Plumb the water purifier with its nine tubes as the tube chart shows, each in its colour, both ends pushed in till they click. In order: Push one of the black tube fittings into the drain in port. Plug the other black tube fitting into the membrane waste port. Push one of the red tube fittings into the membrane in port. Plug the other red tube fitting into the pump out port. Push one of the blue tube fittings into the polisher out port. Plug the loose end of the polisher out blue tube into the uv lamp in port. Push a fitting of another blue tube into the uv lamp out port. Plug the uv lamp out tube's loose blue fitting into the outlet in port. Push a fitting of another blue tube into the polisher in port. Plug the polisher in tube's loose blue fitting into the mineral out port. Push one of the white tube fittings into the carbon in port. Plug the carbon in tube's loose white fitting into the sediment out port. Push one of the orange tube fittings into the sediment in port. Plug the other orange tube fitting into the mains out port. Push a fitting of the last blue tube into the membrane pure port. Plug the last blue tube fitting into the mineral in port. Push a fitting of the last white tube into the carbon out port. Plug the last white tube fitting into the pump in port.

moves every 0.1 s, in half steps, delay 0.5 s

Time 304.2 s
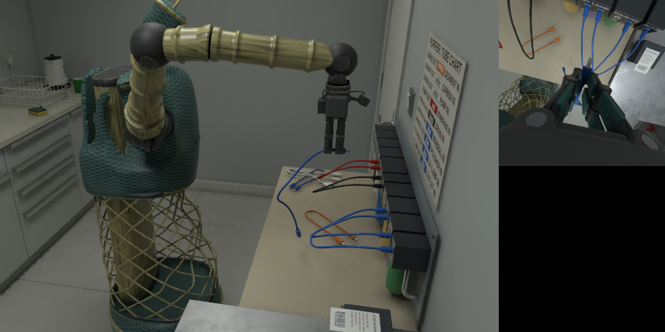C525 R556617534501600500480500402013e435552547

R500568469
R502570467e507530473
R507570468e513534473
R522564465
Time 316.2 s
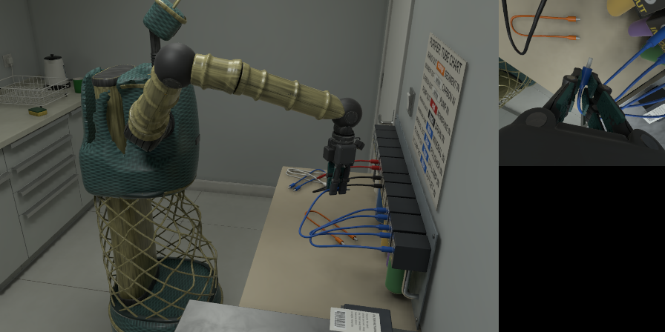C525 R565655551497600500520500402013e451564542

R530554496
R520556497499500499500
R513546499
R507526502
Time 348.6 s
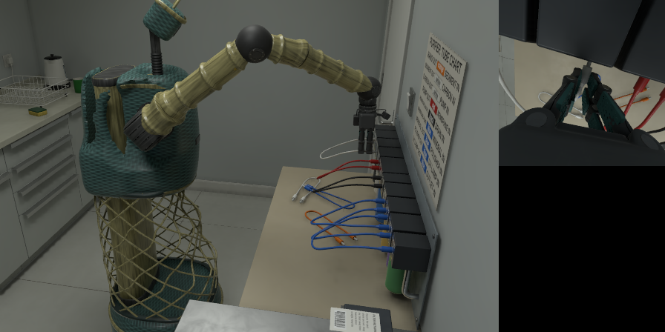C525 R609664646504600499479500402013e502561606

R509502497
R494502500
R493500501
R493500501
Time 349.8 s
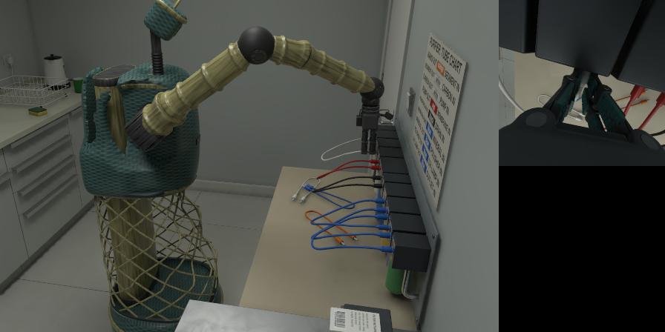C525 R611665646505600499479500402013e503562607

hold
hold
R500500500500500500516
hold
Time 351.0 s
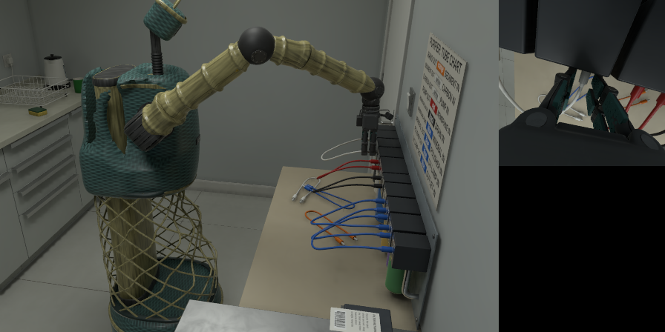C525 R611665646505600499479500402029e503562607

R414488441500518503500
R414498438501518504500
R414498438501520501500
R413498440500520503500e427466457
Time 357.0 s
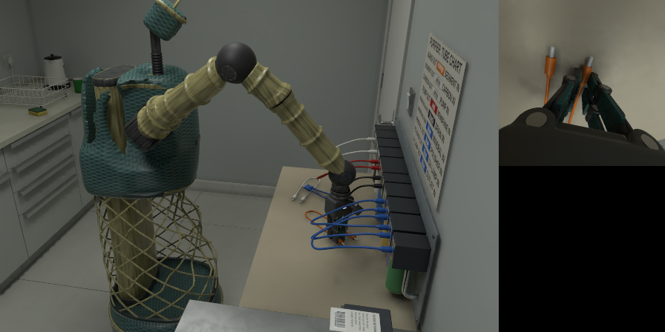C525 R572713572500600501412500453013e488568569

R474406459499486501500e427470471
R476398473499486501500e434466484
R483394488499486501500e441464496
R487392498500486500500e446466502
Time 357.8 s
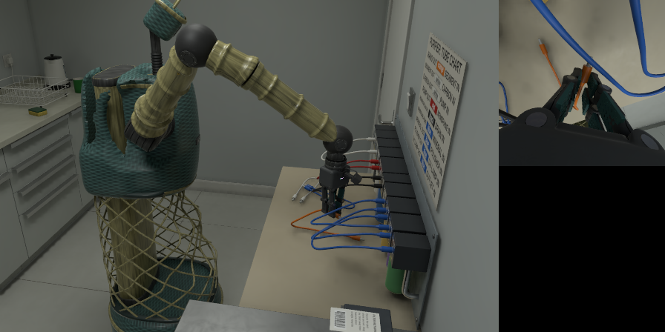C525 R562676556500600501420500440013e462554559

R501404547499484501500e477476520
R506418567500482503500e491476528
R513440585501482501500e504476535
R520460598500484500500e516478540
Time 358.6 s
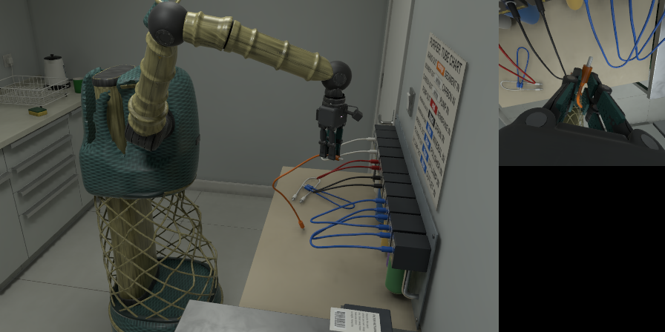C525 R560633568500600500436500423013e444541564

R523488606501488499500
R526488606501486499500
R526486606501486501500
R523486606501486501500e536498549
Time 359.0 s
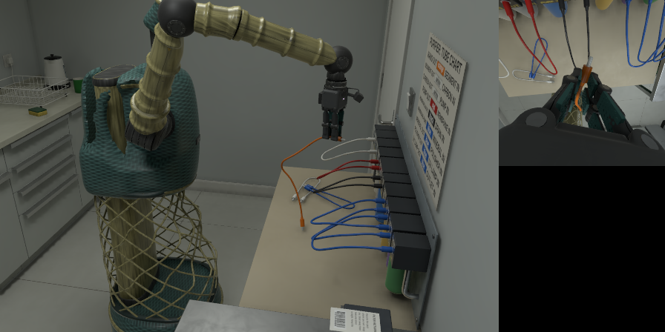C525 R565628591500600499445499416013e449537574

R523486606501486499500e535500544
R523486604501488499500e535498550
R524486605501488499500e536500554
R523488606500486500500e538504556
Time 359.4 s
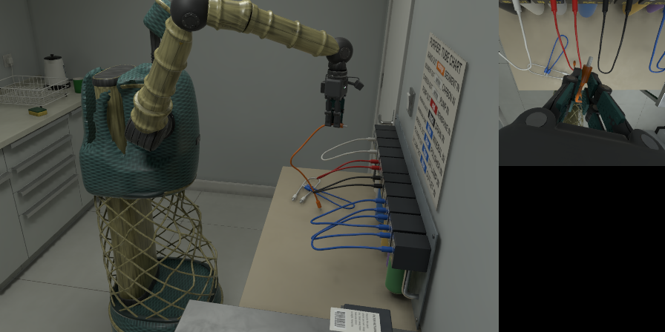C525 R571624617500600499455499411013e458534588

R523486606500486500500e536504557
R524488605501486499500e537506558
R524488605501486499500e536508560
R523486601501488499500e535512558
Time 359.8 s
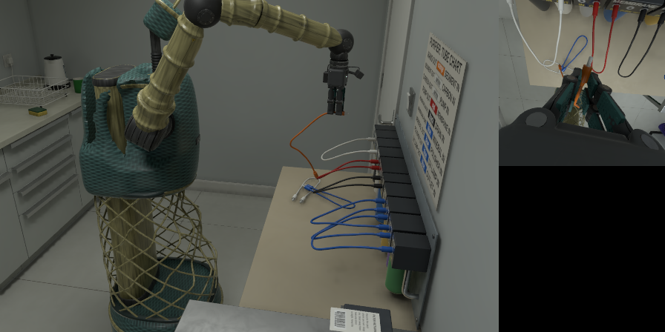C525 R576621641500600500465500407013e466533600

R517488584500490500500e528510548
R512492561500492500500
R507496530
hold
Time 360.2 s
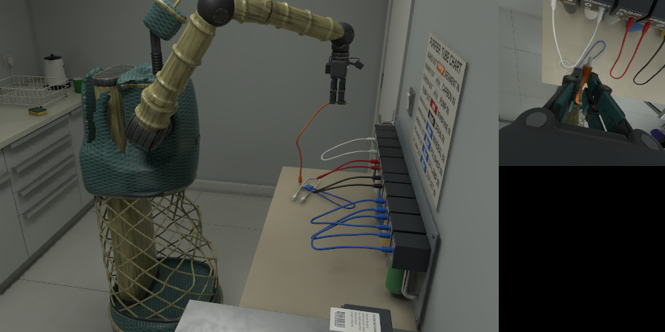C525 R580619661500600499474500404013e472534610

R500500500
hold
hold
hold
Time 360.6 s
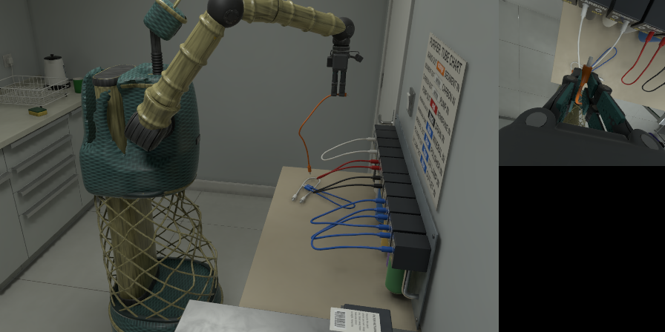C525 R584617678500600499481499402013e479536621

hold
hold
hold
hold
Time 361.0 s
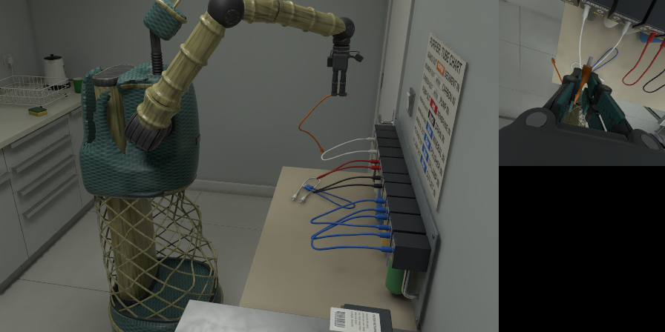C525 R584617678500600500480500402013e479536622

hold
hold
hold
hold
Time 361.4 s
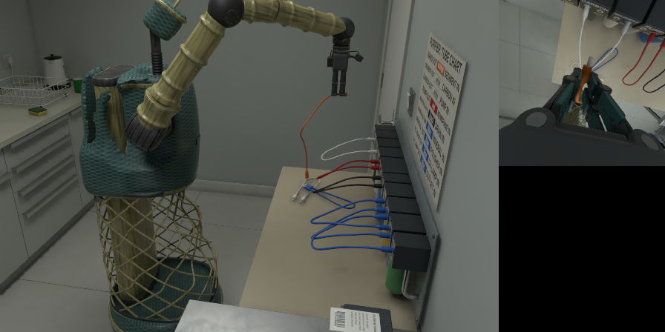C525 R584617678500600500480500402013e479536622

hold
hold
hold
hold
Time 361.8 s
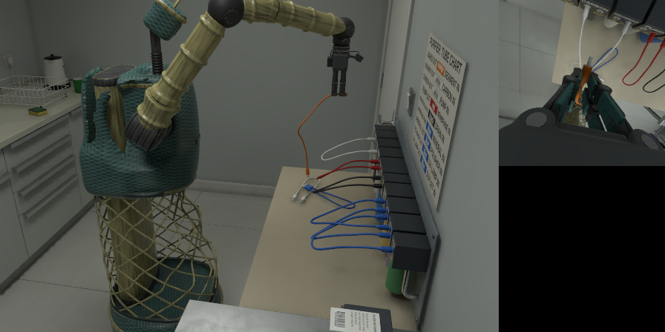C525 R584617678500600500480500402013e479536622

hold
hold
hold
hold
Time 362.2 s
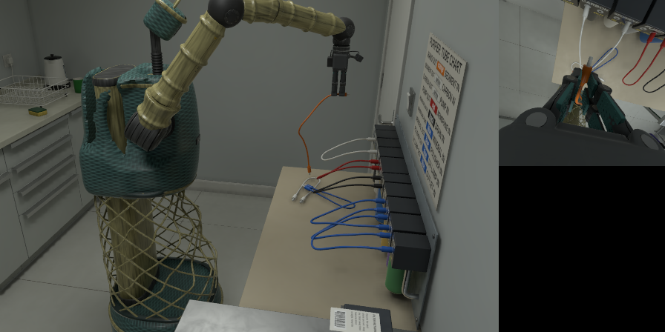C525 R584617678500600500480500402013e479536622

hold
hold
hold
hold
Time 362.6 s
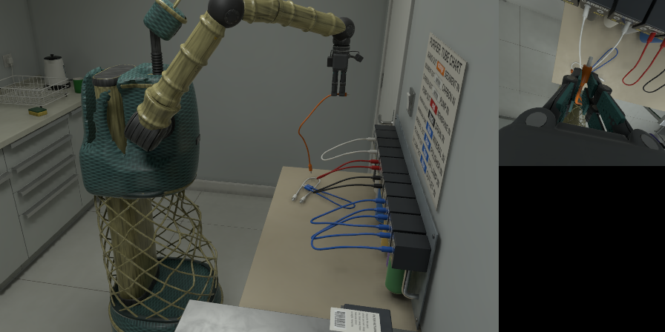C525 R584617678500600500480500402013e479536622

hold
hold
hold
hold
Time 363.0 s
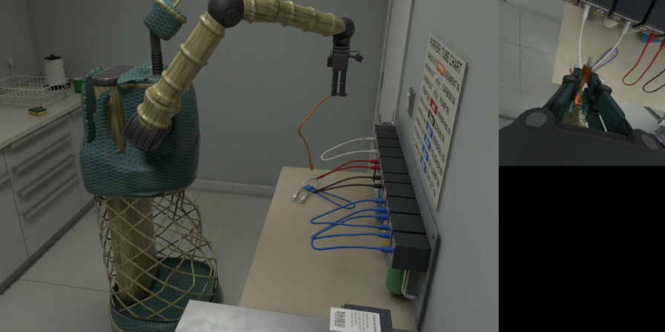C525 R584617678500600500480500402013e479536622

hold
hold
hold
hold
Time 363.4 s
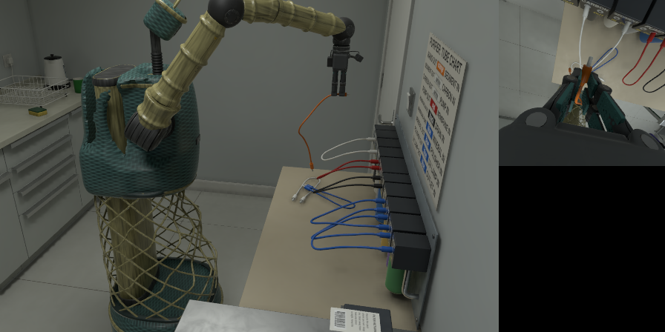C525 R584617678500600500480500402013e479536622

hold
hold
hold
hold
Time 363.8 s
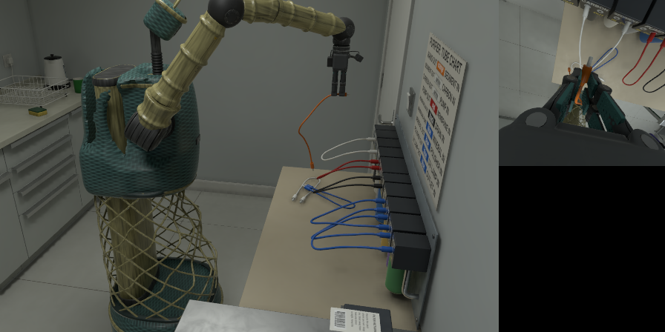C525 R584617678500600500480500402013e479536622

hold
hold
hold
hold
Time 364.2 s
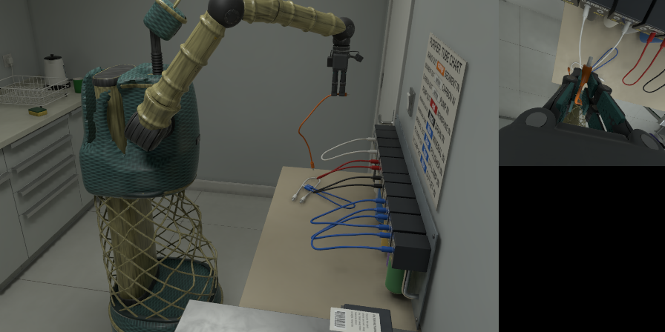C525 R584617678500600500480500402013e479536622

hold
hold
R499522490
R499546479
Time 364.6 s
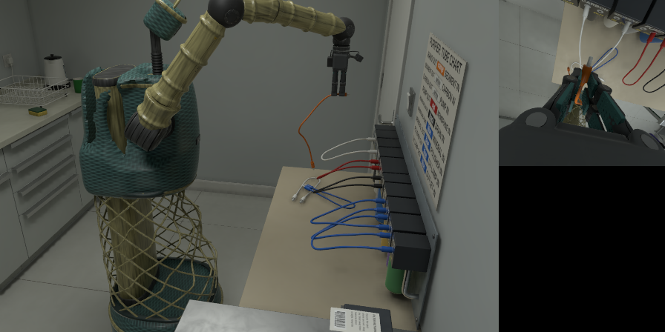C525 R584617678500600500480500402013e479536622

R500562472
R502568467
R500572466e514518472
R505570465
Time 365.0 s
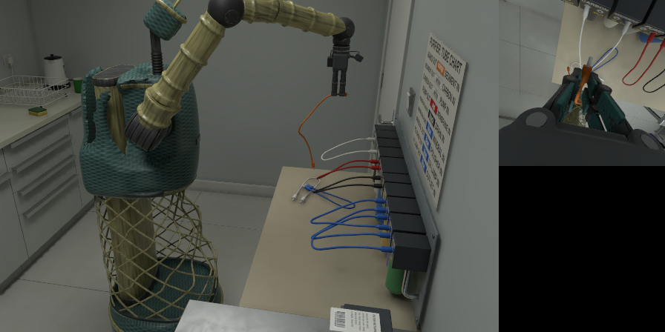C525 R584617678500600500480500402013e479536622

R522564462
R541554462
R563542464
R573534466
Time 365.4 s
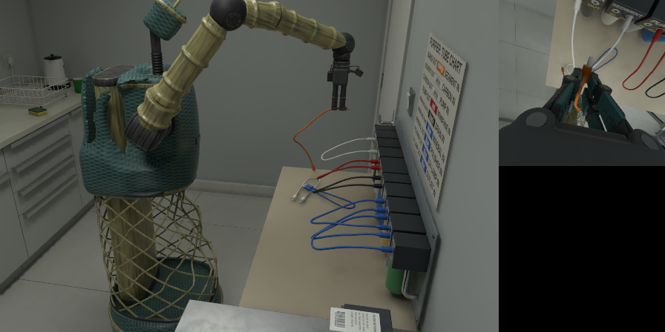C525 R584632671500600500480500402013e481538619

R563534472e547544494
R547540482
R533546490
R521552496
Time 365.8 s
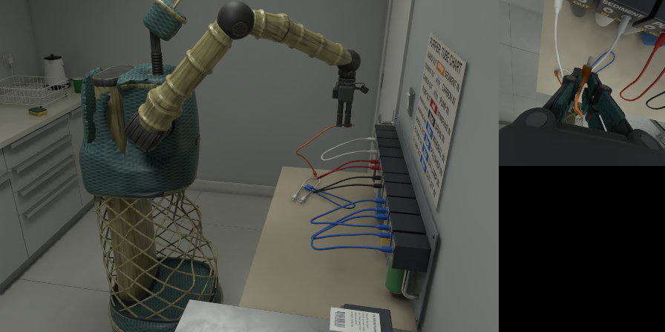C525 R591645663500600500480500402013e487544614

R516550499
R513542499
R507522499
R501506499
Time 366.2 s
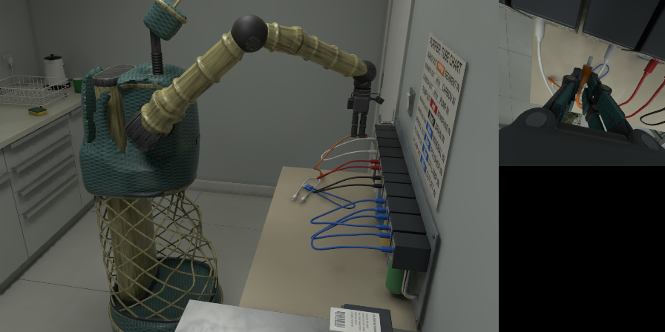C525 R603654657500600500480500402013e498554613

hold
hold
hold
hold
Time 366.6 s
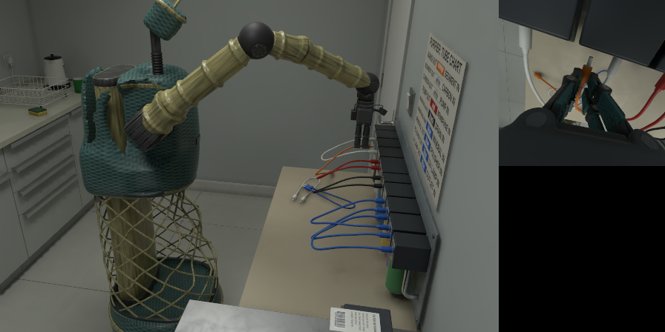C525 R607664657500600500480500402013e503560615

hold
hold
R503500500
R507500499
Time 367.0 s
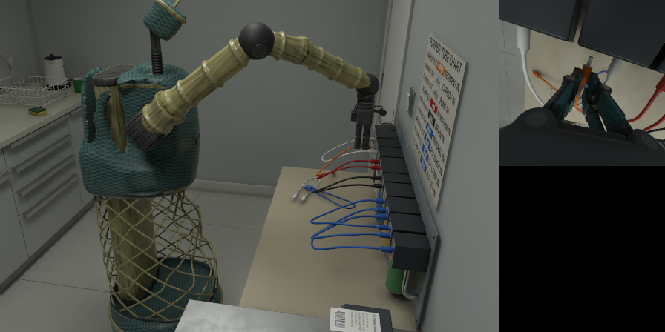C525 R607664657500600500480500402013e503560615

R510500499
R513498499
R513498499
R513500499
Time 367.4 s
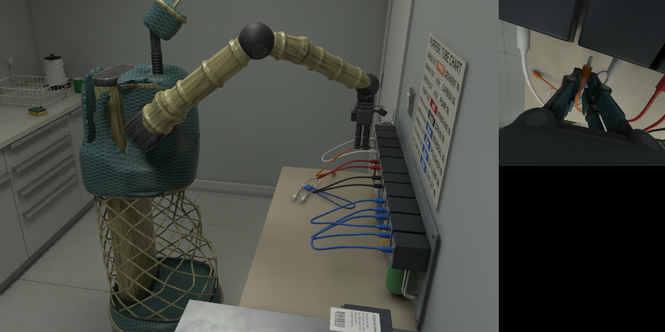C525 R607664657500600500480500402013e503560615

R518500496
R524498496
R533498493
R535498493
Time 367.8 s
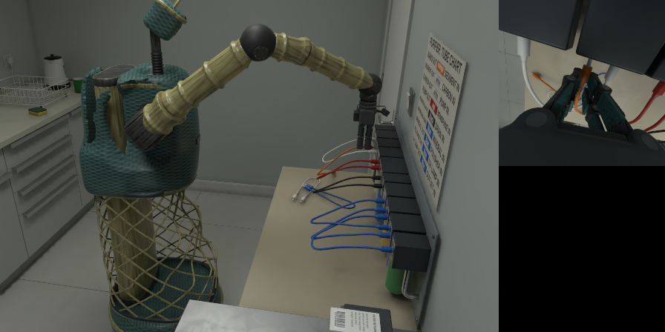C525 R609664656500600500480500402013e505562615

R535500493
R530500493e500504494
R509500497
R493500501
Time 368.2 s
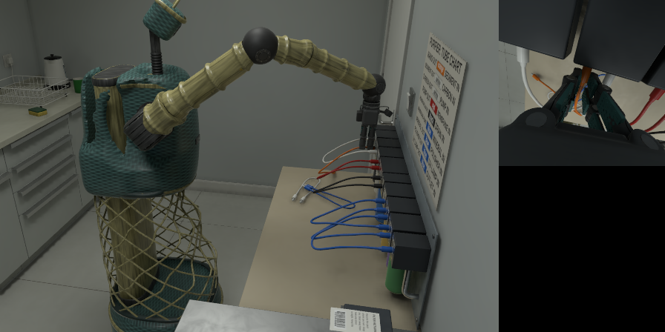C525 R612664656498600500480500402013e507564616

R491500503
R491498503
hold
hold
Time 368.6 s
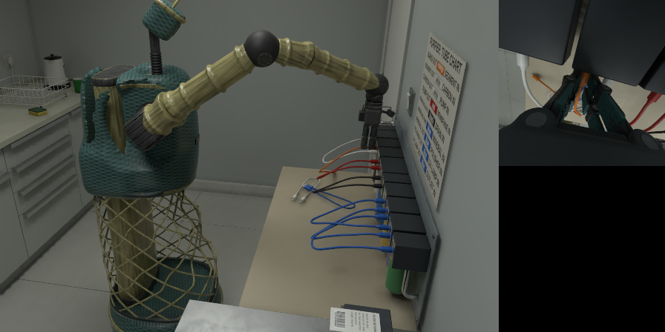C525 R613664656498600500480500402013e508566616

R497498500500500500500
hold
hold
hold
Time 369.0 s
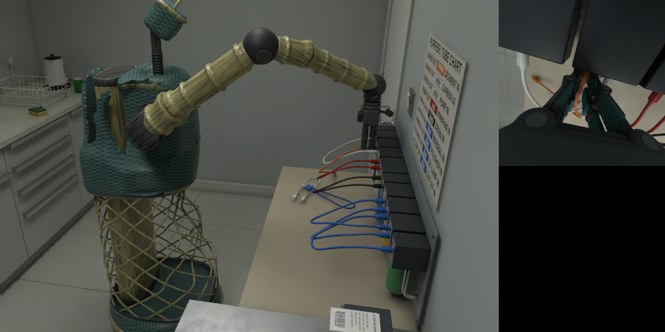C525 R613664656501600500480500402013e506564615

R499498501
hold
hold
hold
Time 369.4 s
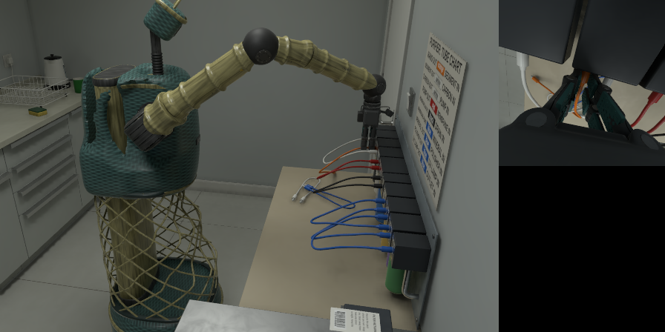C525 R613664656501600500480500402013e506564615

hold
hold
hold
hold
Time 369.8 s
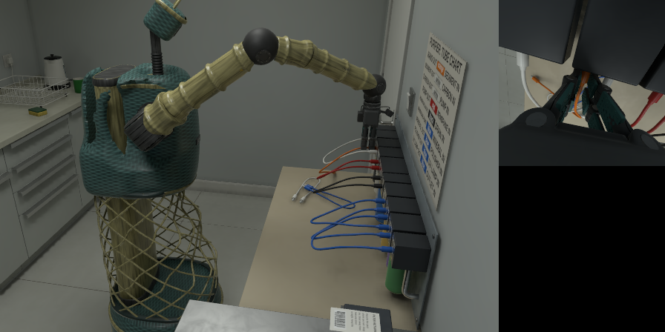C525 R613664656501600500480500402013e506564615

R500500500500500500516
hold
hold
hold
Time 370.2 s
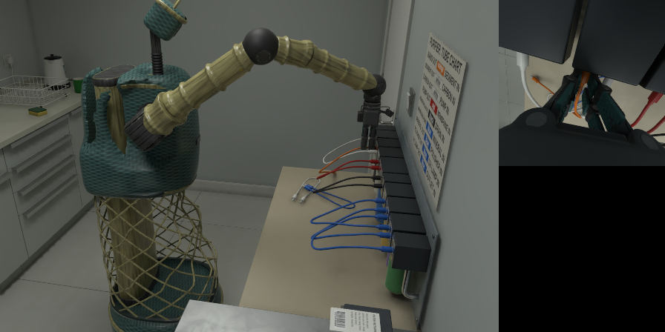C525 R613664656501600500480500402013e506564615

R499496501
R490474504
R482450507500498500500
R473434524500490503500
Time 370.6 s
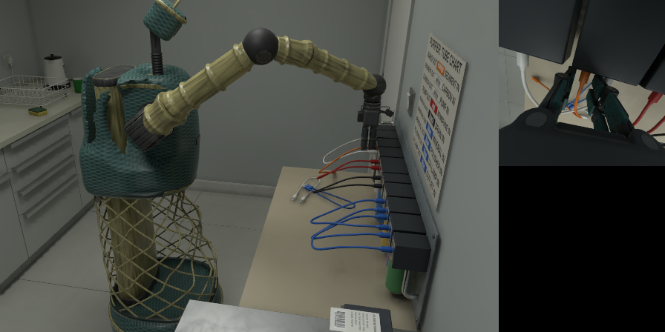C525 R613664655501600500480500402029e507564615

R467438546500480506515
R464460572500468508500
R462486587500460511500e508504523
R463498594500456514500
